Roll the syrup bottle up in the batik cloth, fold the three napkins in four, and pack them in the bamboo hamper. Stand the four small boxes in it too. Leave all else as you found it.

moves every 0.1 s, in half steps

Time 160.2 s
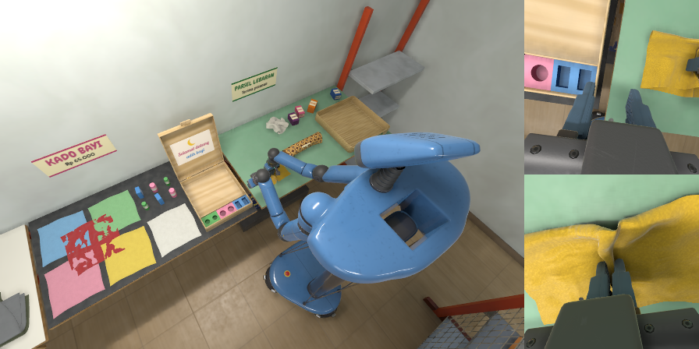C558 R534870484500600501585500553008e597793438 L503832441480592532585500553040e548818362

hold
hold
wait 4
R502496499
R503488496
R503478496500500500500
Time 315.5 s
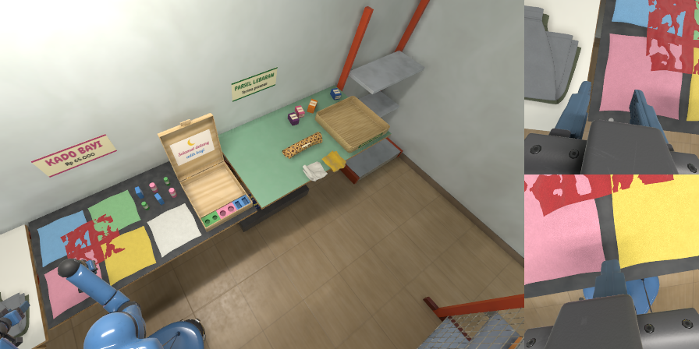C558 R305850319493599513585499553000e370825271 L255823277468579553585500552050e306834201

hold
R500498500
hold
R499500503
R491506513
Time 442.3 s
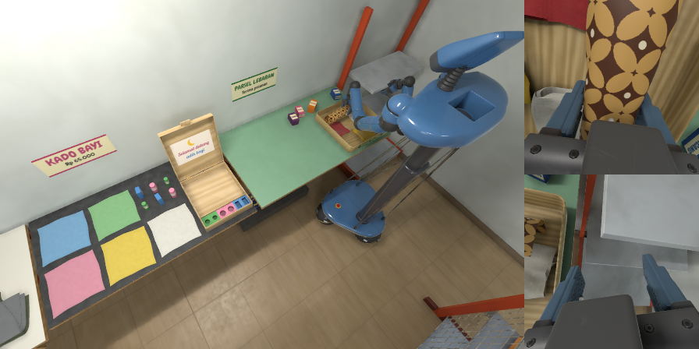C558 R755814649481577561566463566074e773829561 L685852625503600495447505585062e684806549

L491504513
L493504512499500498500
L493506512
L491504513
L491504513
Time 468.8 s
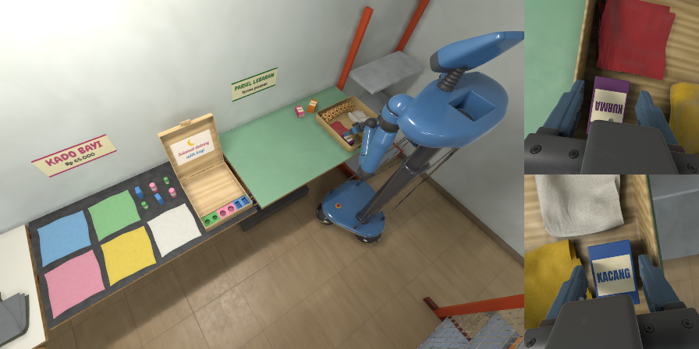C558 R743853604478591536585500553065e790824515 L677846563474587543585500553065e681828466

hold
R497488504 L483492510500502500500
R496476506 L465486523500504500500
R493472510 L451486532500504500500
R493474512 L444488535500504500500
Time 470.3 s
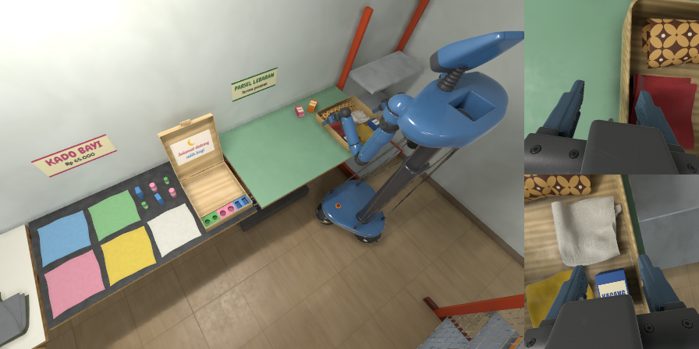C558 R740837615477588541587500549065e782829530 L640843584479586546591500542065e681830493

R507482525505504502500 L447500525500504500500
R507482525504504503500 L448500526500506500503
R509482524504504503500 L449500528
R509482524506504504500 L450500530500504500500
R511484524506504504500 L455502530500504500500
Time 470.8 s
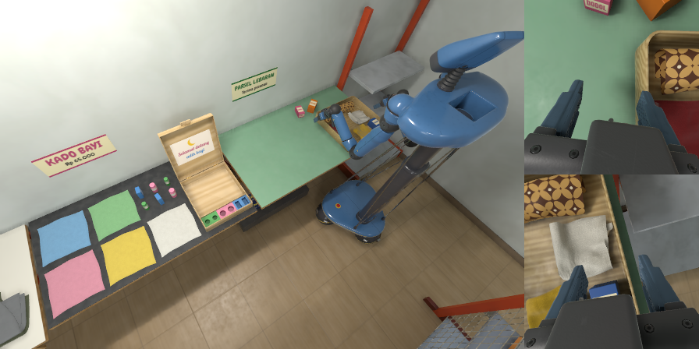C558 R742832623476585547589500546065e779830535 L625844593482587546593499538068e674828504

R512484521505504502500 L457502531501504502500
R512486521503504501500 L460502537501506502500
R514486520503506501500 L463502539
R514486520505506502500 L465502543500504500500
R514486520505506502500 L467502542500504500500
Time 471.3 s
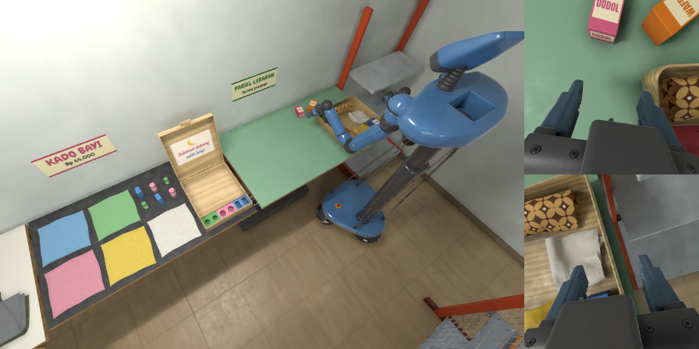C558 R745828628476583550591500542065e777830539 L615844603483587547594500534068e666824514

R516488521503508501500 L468504544500504500500
R516488521503508501500 L468506544
R516488521503506501500 L468508546501504502500
R518488520505506502500 L468510546
R520490519505508502500 L469510548500504500500
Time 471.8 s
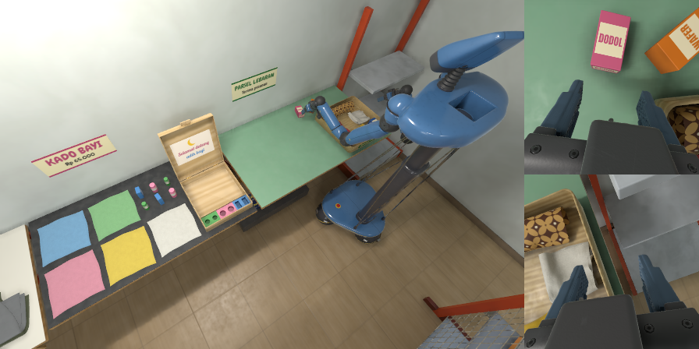C558 R751825634479581555594500535065e776830543 L605847617485587548595500530068e659818524

R520490519503508501500 L471510547500504500500
R520490519503506501500 L473510546
R519490517503506501500 L476510542500502500500
R515494513503504501500 L483506534500504500500
R511496508503504501500 L489504523
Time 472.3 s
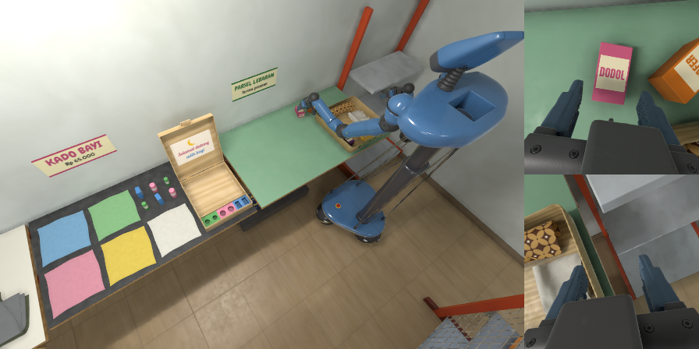C558 R755823639481579558595501530065e775830546 L599850628487587548596500527068e652810534

R506496504 L496500511
R503498501
L500498500
hold
L500500500
L499506503
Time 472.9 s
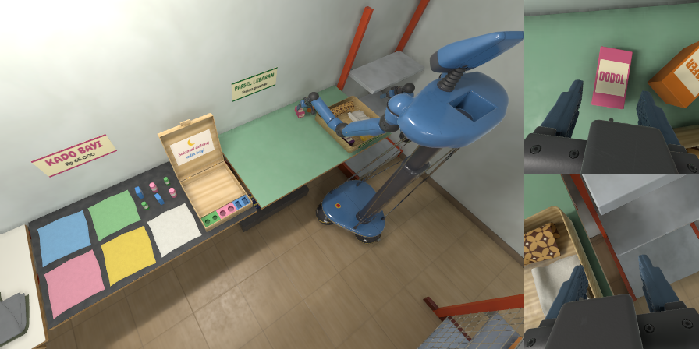C558 R756823639481579559596501530065e775830546 L599850629486587548596500527068e651809535

L497514508
L497524512
L497530517500500500497
L494534520
L492536521
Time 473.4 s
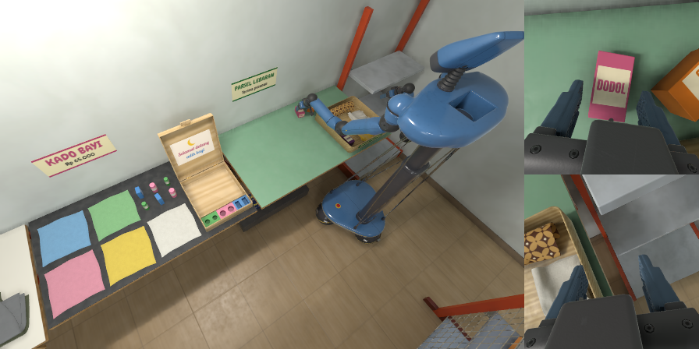C558 R756823639481579559596501530065e775830546 L598857633486587548596500527068e650806538

L493536519
L495532518
L497524512
L497516508501500502500
L498508505
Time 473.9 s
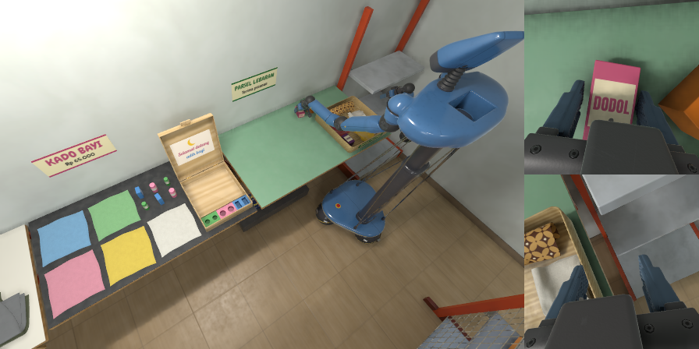C558 R756823639481579559596501530065e775830546 L596865637486587548596500527065e648802542

hold
hold
hold
L501500497500500500497
L499500498500500500496
L500500500
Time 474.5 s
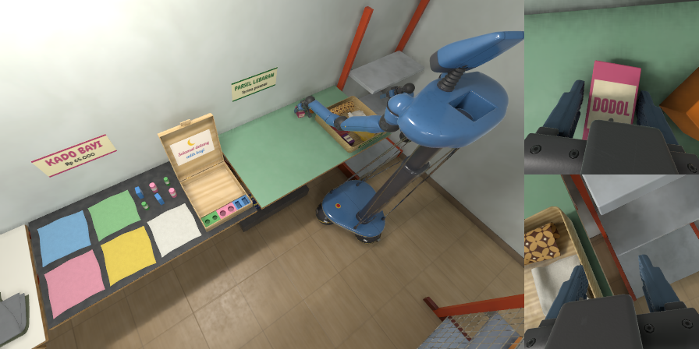C558 R756823639481579559596501530065e775830546 L596865637486586548596501527065e648801543

hold
L500498500500500500497
hold
L500498500500500500497
hold
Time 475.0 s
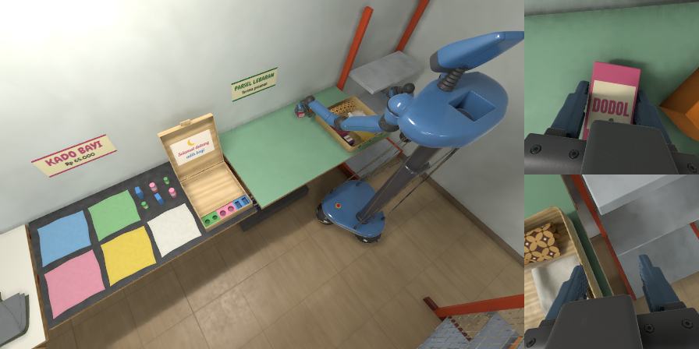C558 R756823639481579559596501530065e775830546 L596865637486586548596501527055e648801543

L502500499500500500497
hold
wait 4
L500490500
L500478500
L498460501502500499500
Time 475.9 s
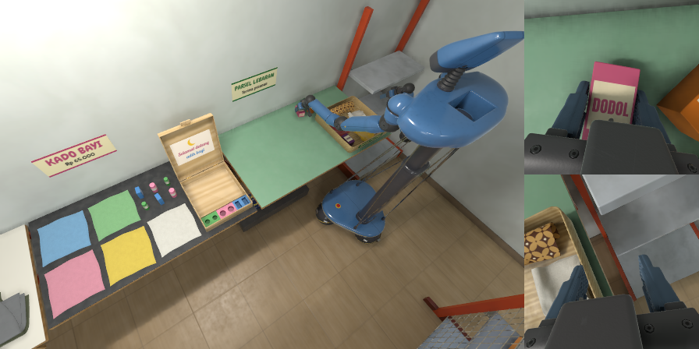C558 R756823639481579559596501530065e775830546 L596862637486587548596500527054e648802542

L501450497501498497500
L505442487
L509442478500496500500
L514448469
L519454465500496500500
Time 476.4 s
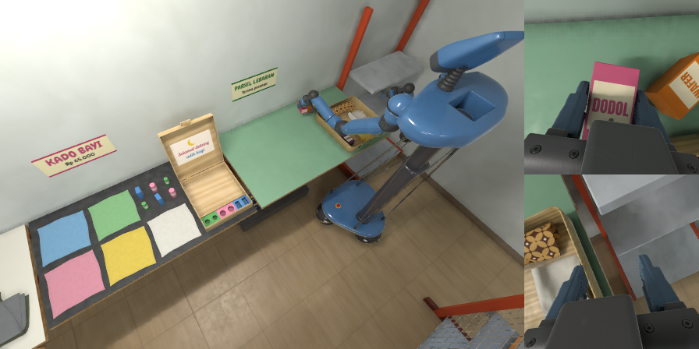C558 R756823639481579559596501530065e775830546 L599848632485586548595499530054e650807538

L522464463500494500500
L528474465500494500500
L534480464500496500500
L540480463500496500500
L544482462500496500500
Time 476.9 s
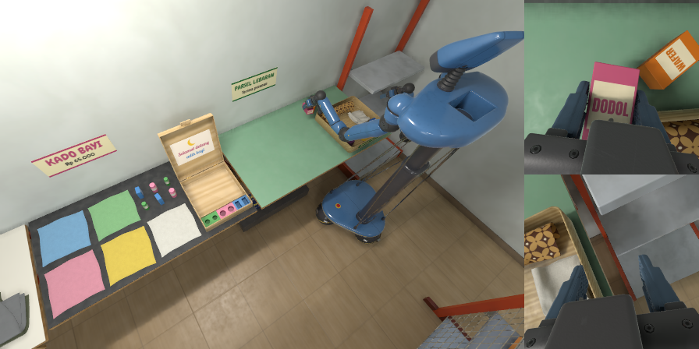C558 R756823639481579559596501530065e775830546 L608841622483586547594499535054e657815530

L547484463500496500500
L548486462500496500500
L552488460499496498500
L551492463499496498500
L550494465500496500500
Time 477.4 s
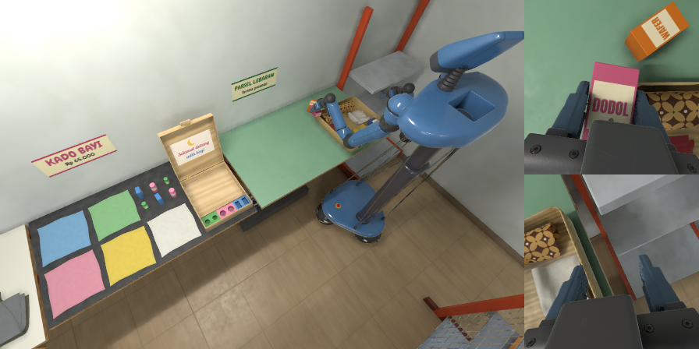C558 R756823639481579559596501530065e775830546 L619838612482587547592499538054e665821521

L551496467500496500500
L549498468500496500500
L548500471500496500500
L551500472500496500500
L553498475500496500500
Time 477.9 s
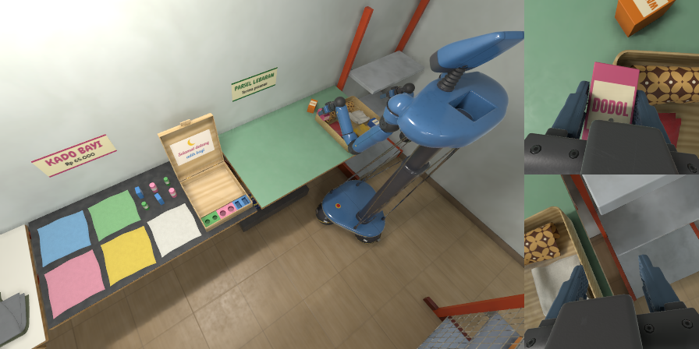C558 R756823639481579559596501530065e775830546 L635838603479586546591499542054e673826512

L554498479500496500500
L556500478500496500500
L557500480499496498500
L557500480499496498500
L557500480500496500500
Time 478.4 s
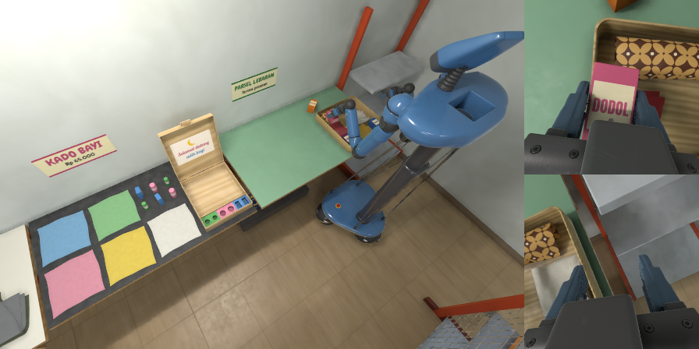C558 R756823639481579559596501530065e775830546 L650838597478586545589499546054e679828505

L557500480500496500500
L557500480500496500500
L556500478500496500500
L555500476500496500500
L553500475499496498500
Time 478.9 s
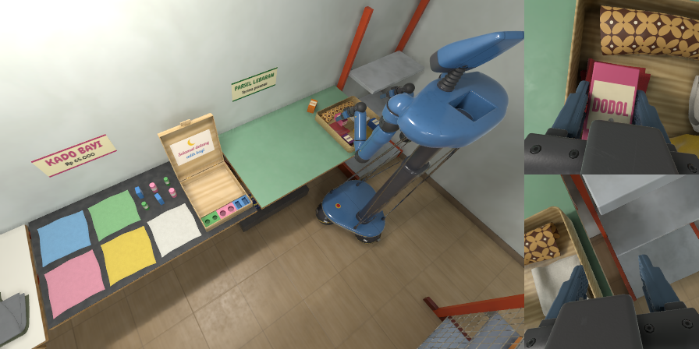C558 R756823639481579559596501530065e775830546 L664838592475586544587500549054e683830498

L552502474499496498500
L553502473
L554504470500498500500
L556506469
L554510468500498500500
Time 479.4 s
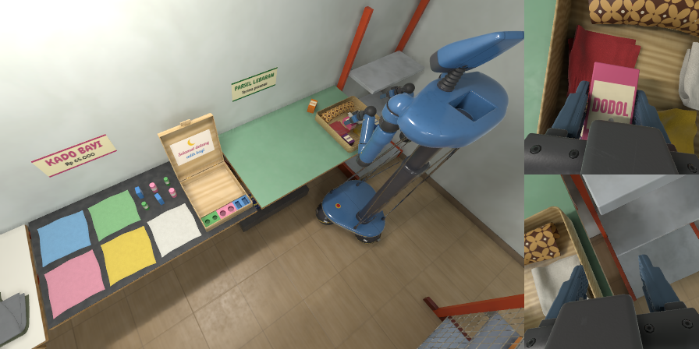C558 R756823639481579559596501530065e775830546 L680840583474586543586499552054e685830491

L552512469
L549514468500498500500
L542516467
L534520469499498498500
L527528472
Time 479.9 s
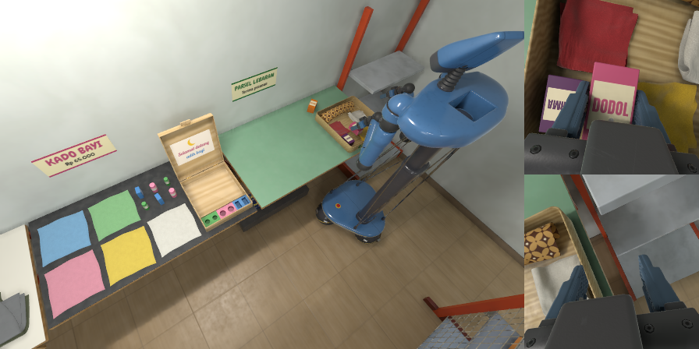C558 R756823639481579559596501530065e775830546 L692845574474587543584499553054e683830483

L520534477
L514532482
L509526487
L506514493
hold
